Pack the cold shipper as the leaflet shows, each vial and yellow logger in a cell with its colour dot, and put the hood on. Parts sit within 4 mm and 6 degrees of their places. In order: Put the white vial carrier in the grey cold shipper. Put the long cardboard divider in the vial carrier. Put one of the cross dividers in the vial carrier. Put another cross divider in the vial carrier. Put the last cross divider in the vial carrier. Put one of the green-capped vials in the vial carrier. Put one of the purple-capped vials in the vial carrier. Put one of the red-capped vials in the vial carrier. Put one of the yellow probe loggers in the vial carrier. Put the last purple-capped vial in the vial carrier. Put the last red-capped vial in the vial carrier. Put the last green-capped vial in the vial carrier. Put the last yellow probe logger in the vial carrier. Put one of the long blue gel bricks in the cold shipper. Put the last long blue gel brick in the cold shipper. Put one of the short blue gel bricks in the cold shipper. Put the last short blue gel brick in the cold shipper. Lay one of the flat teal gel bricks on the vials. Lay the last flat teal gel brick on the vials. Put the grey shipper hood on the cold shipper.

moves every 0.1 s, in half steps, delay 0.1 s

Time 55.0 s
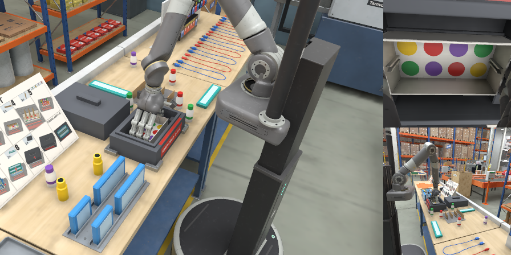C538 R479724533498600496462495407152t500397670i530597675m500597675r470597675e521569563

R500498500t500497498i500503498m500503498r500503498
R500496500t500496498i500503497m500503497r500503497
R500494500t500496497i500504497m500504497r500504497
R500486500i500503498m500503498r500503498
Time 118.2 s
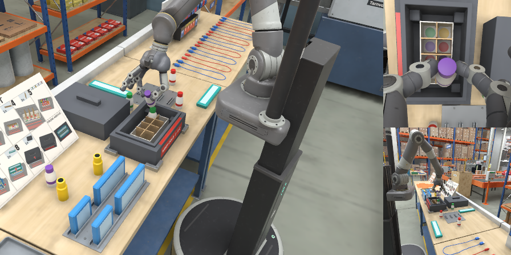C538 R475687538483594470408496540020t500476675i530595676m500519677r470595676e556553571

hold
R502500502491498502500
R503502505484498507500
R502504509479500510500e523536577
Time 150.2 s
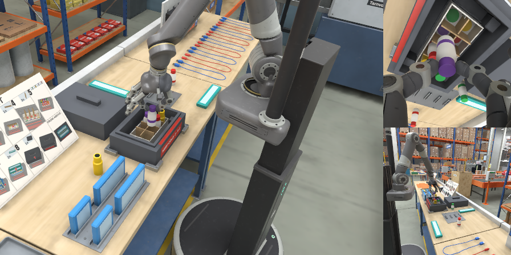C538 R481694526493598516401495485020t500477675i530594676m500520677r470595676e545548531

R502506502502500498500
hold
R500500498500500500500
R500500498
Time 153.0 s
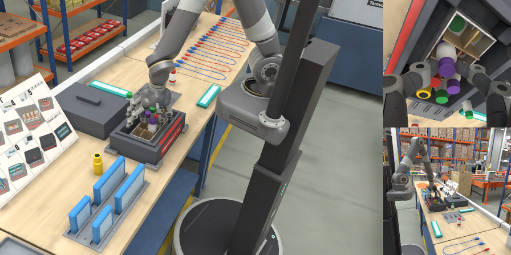C538 R481709526494599516401496486020t500477675i530594676m500520677r470595676e532555529

R500510500
R500508500
R502504500
hold
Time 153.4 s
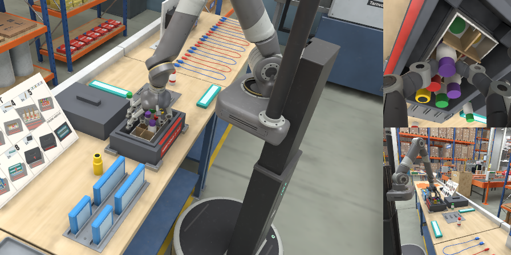C538 R481712526494599516401496486020t500477675i530594676m500520677r470595676e530556528

hold
R500500500t500508498m500488496r500500501
R498502500t500503499m500495498
Rt500499500m500501500r500499500
R500500500t500498500m500502500r500499500
R502498500t500497500m500503500
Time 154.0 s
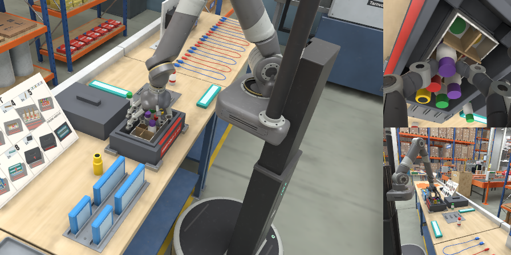C538 R481712526494599516401496486023t500475675i530594676m500522678r470594676e530556528

R502494500t500496500m500503500
R500478502t500490500i500511494m500510500r500512494
R501464506t500490500i500520489m500511500r500517491
R506458534i500520489r500517491
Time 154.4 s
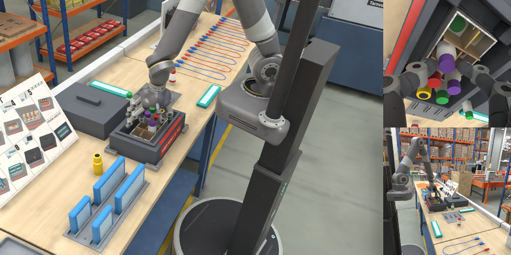C538 R481708526493599516401496486035t500470675i530599674m500528678r470600674e532555529

R509460568498502500500i500515490r500516489
R513472597496504499500i500512491r500514489
R515488614494504499500i500509493r500511491
R515496621494504499500i500507495
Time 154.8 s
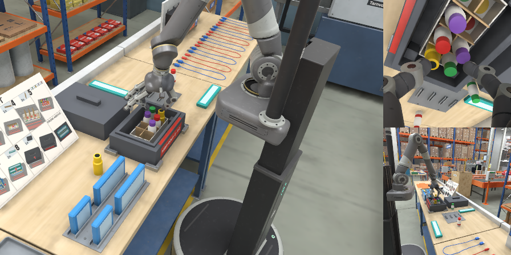C538 R484701543494599514401496487047t500464675i530620661m500535678r470619661e541550536

R517500621496504501500r500504497
R518500619498504502500t500499500
R518498619496504499500i500501499
R515498621496504499500
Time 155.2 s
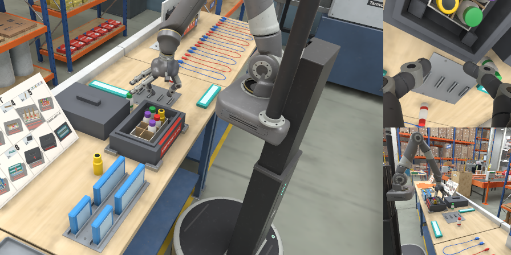C538 R487701569494599510401495491047t500464675i530623659m500535678r470625657e545550548

R515500621496504499500i500502498
R515500621496504499500
R515500621498504500500
R517500621498504500500
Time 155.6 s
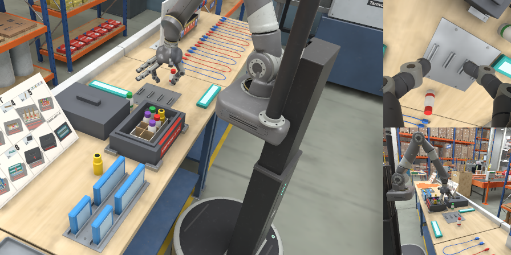C538 R491701596495600506400495494048t500463675i530623659m500535678r470625657e547553562

R518500619496504499500i500503497
R516500619496504501500
R516502619496504501500
R516506619496504499500
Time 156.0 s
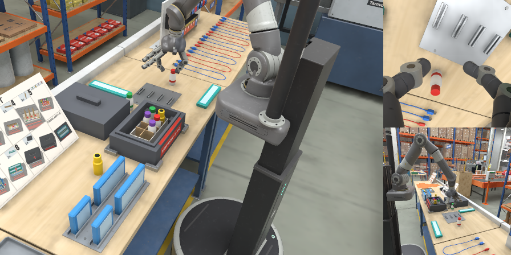C538 R494701622495600503400495497048t500463675i530623659m500535678r470625657e549558576

R515512614498504500500
R514524600498502500500
R513534579498502500500
R507538549
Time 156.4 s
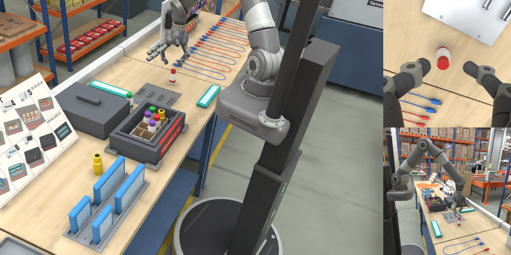C538 R498706648496600499400496499048t500463675i530622659m500535678r470625657e549570594

R503534523
R501518506
hold
R500500498
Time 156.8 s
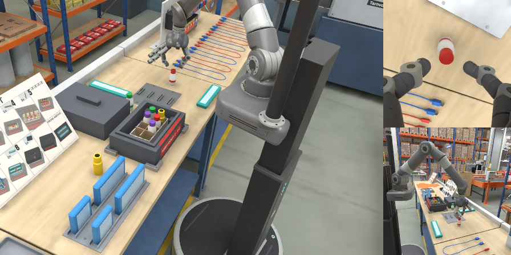C538 R498711651496600500400496500048t500463675i530622659m500535678r470625657e549574597

hold
R500502500t500503500i500502498m500497500
R498510500t500511500m500489500
R498522498
R498530498t500511500m500489500
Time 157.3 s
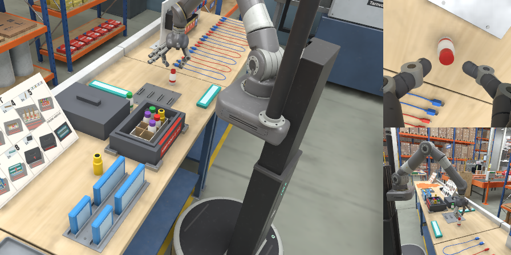C538 R498712651496600500400496500038t500468675i530622660m500529678r470625657e548575598

R500532500t500501500m500498500r500499501
R500528500t500504499i500501499m500493498r500496504
R500520500t500500501i500503497m500501500r500499500
R500510500t500503500i500502498m500495499r500499501
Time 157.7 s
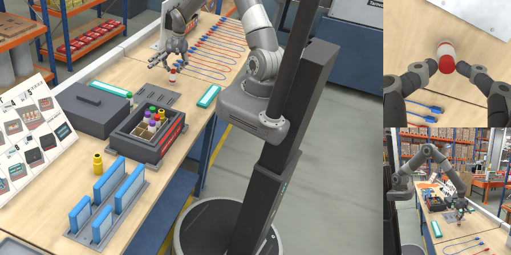C538 R498718651496600500400496500026t500474675i530621660m500523677r470624657e546578600

Rt500506498i500499500m500491497r500496503
Rt500509497i500495504m500486496r500492506
Ri500493505m500488496
R500496498t500508497i500495504m500488496r500492506
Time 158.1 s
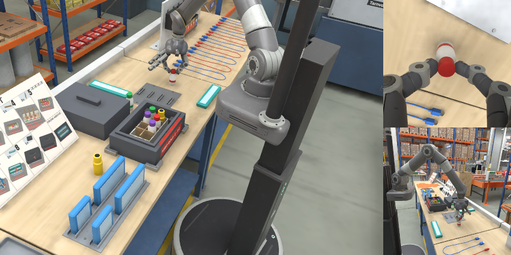C538 R498720651496600500400496500021t500476675i530615666m500520677r470618663e546579600

R499480496500502500500t500509497i500497502r500492505
R494460490i500499500r500492505
R482444469500508500500i500499501r500492505
R469438446500518500500i500496502r500492505
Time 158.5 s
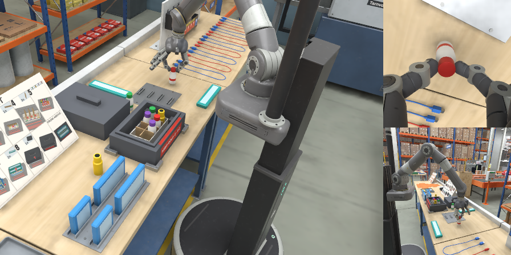C538 R497714649496600500400496501020t500476675i530608670m500520677r470609668e547573596

R458440423500524500500i500494503r500492505
R449444408498526500500i500496502r500492504
R448448404498528498500i500495503r500492504
R449450402498530498500i500494503r500494503
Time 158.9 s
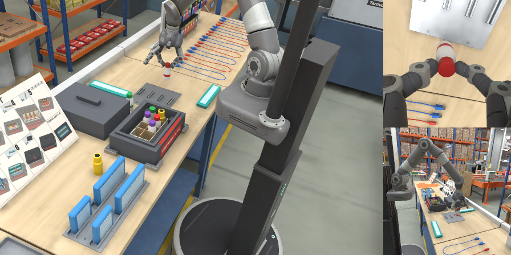C538 R487701631496600501402496520020t500476675i530603672m500520677r470599674e543563580

R449450400498530500500
R453448399498530500500t500508498i500497501
R458448398500530500500i500497501
R464450397500528500500
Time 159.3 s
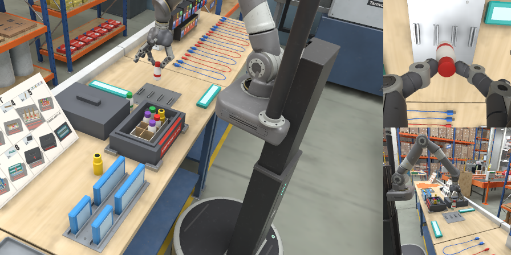C538 R478691612496600501408496540020t500476675i530598675m500520677r470595676e542557568

R471450393498528500500
R475448394498530500500
R482448391498530500500
R488450391498530500500
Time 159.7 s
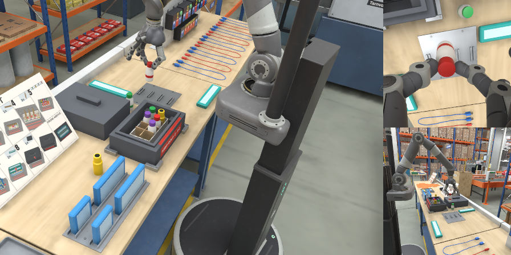C538 R471678585497600503422496562020t500476675i530596676m500520677r470595676e547550550

R494450390498530500500
R498450391500530500500
R504458386500530500500
R506472384498530500500
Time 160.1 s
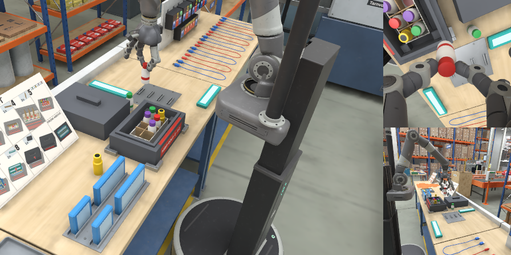C538 R470668564497600503436496577020t500476675i530596676m500520677r470595676e553546542

R505504388498530500500
R505538397498528500500
R502574420498520500500
R502598445500514500500
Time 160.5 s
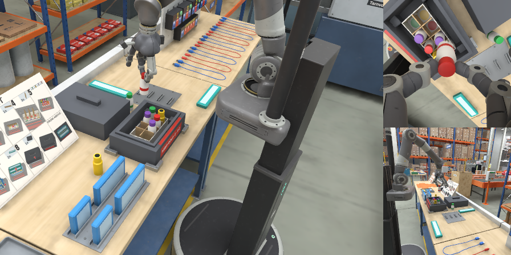C538 R471669539498600504455496589020t500476675i530596676m500520677r470595676e555545536

R501600469500508500500
R501590486498504500500
R501568496
R502544500
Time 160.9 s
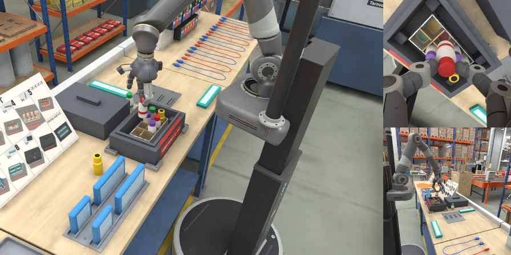C538 R471690530499600504461496592020t500476675i530596676m500520677r470595676e541550535

R502522500
R500506500500500502500
hold
hold
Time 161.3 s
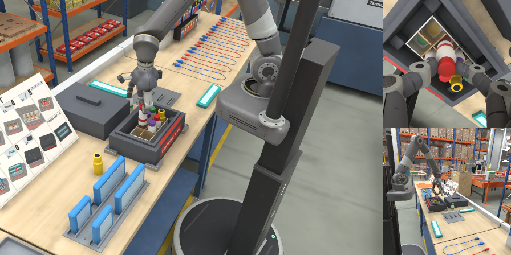C538 R471696530499600504461496592020t500476675i530596676m500520677r470595676e537552535

hold
R502504502
R502508502
R500510502
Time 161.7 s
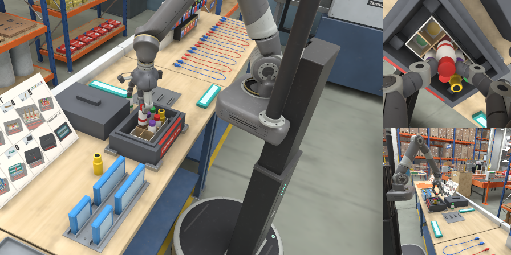C538 R472697531498600503461496592020t500476675i530596676m500520677r470595676e537552536

R500512500
R500512500
R500510500e492504506
R500510500e492504506
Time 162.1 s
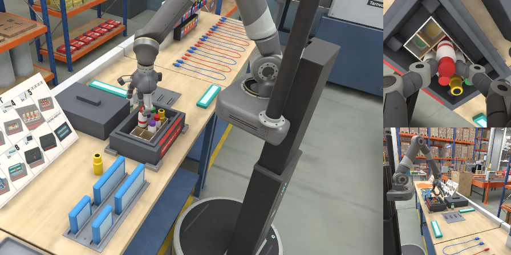C538 R471699531498600503462496592020t500476675i530596676m500520677r470595676e535553536

R500510500e493504503
R502510500
R502510500
R500510500
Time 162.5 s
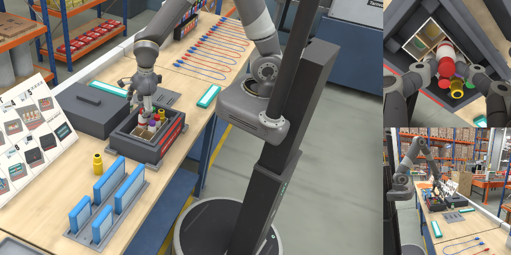C538 R471702531498600503462496592020t500476675i530596676m500520677r470595676e533555537

R500512500
R500512500
R502510500
R500510500
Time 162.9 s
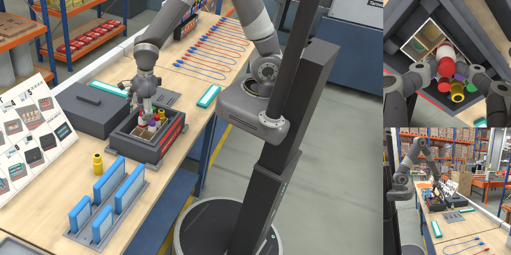C538 R471705531498600503461496592020t500476675i530596676m500520677r470595676e531556537

R500510500
R500510500
R502510500
R502510500
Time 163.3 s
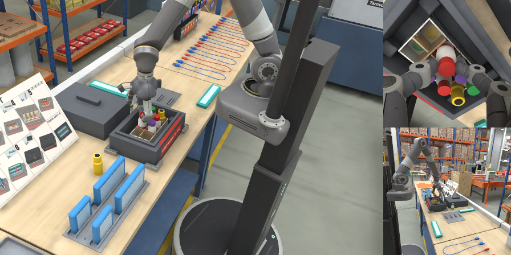C538 R471707531498600503461496592020t500476675i530596676m500520677r470595676e529557536

R500510500
R500512500
R500512500
R500510500
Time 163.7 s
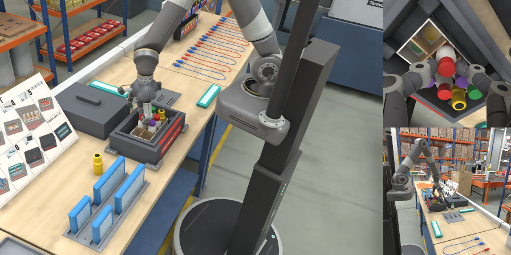C538 R471710530498600503461496592020t500476675i530596676m500520677r470595676e527558536

R500510500
R500508500
hold
hold
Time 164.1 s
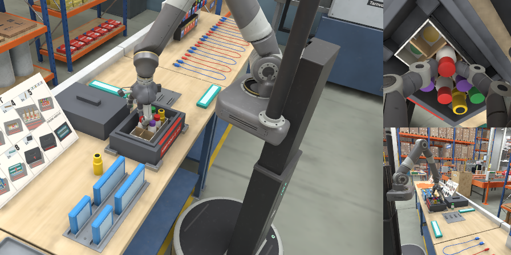C538 R471711530498600503462496592020t500476675i530596676m500520677r470595676e526559536

R502500500t500507498i500499500m500490497
R502502500t500503499m500496499
R500500500t500499500i500501500m500501500
Rt500498500i500501500m500502500
R500496500t500496500m500503500
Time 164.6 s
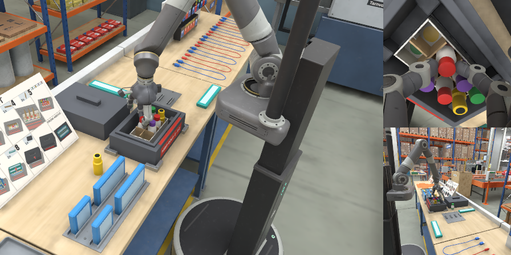C538 R471712531498600503462496592022t500475675i530595676m500521677r470595676e526559536

R500492500t500496500m500504500
R500478500t500489500i500513493m500511500r500514493
R499464506t500491500i500517490r500517491
R492450527502500500500i500520487m500508500r500521487
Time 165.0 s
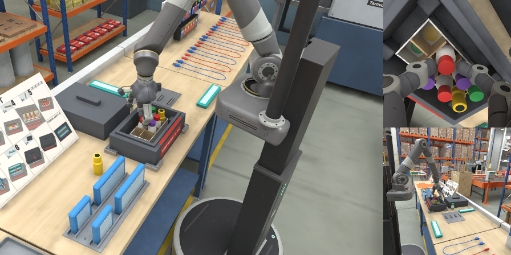C538 R471709530498600503461496592032t500471676i530598675m500526677r470597675e527558536

R482446551503496503500i500516489r500515490
R469466581503494503500i500512491r500513490
R460490604505494503500t500499500i500508494m500501500r500509493
R456510611508492502500i500503497
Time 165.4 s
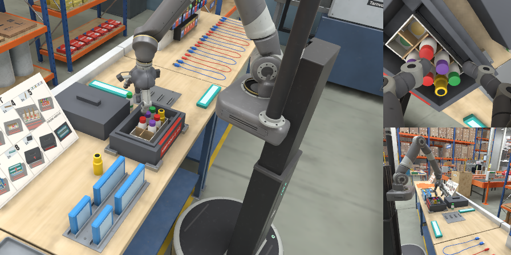C538 R467699541496600505459493591046t500464676i530621660m500534677r470619662e533555540

R457518609508492502500i500504496
R459522608507494504500r500501499
R461524608507492504500
R464526594507494504500
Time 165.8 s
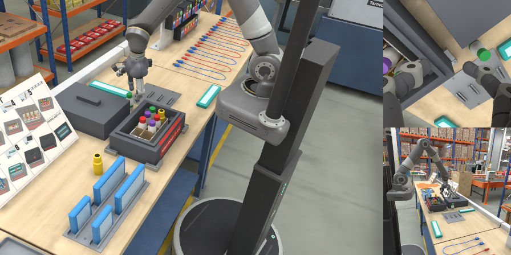C538 R458702566494599510455488588047t500463676i530622660m500534677r470623658e527560549

R470528579505496503500r500502498
R480528553503496503500
R487524530503498503500
R495514513
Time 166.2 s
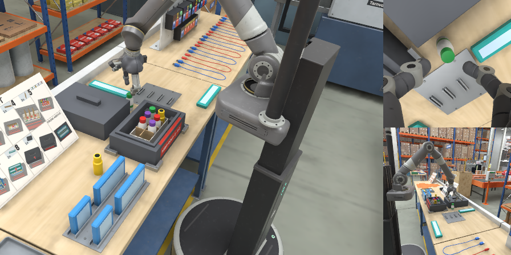C538 R451709584492599513451485586047t500463676i530622660m500534677r470623659e519568557

hold
Rr500503497
Ri500505496
R500502498t500504500i500503497m500497500r500502498
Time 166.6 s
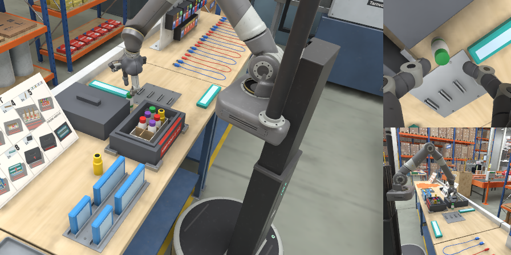C538 R450710585492599514451484586047t500463676i530622660m500534677r470623659e519568557

R500512498t500512500m500489500
R500522498500498500500
R500528500t500511500m500489500e487514511
R500532500t500502499i500499501m500497499r500502498
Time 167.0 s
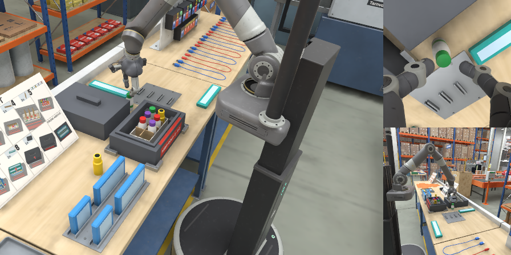C538 R450713585492599514450484585032t500471676i530624657m500526678r470622660e518569557

R500528500t500502500i500501500m500499500r500503497
R500520498t500502500i500500501m500498500r500503497
R500510498t500506499i500496504m500492498r500501499
R502504500t500509497i500493506m500487496r500497503
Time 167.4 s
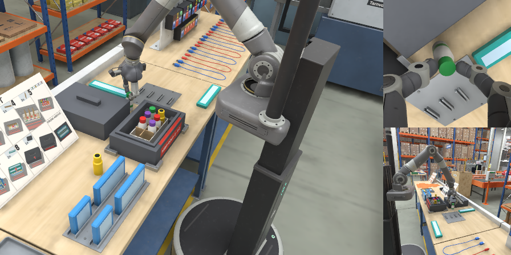C538 R450719584492599514450484585024t500475675i530625657m500523677r470621660e515573559

Rt500509497i500493506m500487495r500493505
Rt500509497i500492506m500487496r500492506
R500496500i500492506r500492506
R500480500i500492506r500492505
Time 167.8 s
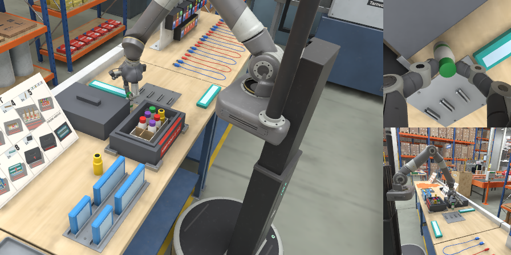C538 R450719584492599514450484585021t500477675i530617663m500521677r470614665e514573559

R500458500i500492505r500492505
R500430498i500492505r500495503
R499408494r500494503
R499392487i500493504r500494503
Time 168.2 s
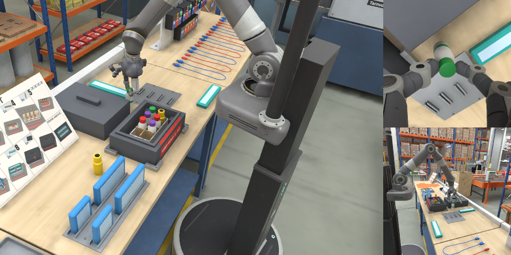C538 R450711584491599514450483585020t500477675i530607670m500521677r470606671e519568558

R499384479500498500500
R498386465500494500500r500495503
R496396446498492498500i500497502r500495502
R494424419498488498500
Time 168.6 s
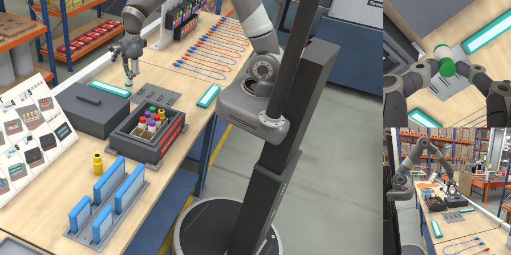C538 R450686580490598514449483584020t500477675i530601674m500521677r470600674e533557552

R493454396500486498500
R500482383500484498500i500500499r500498501
R511500381500482500500
R530508386498482500500
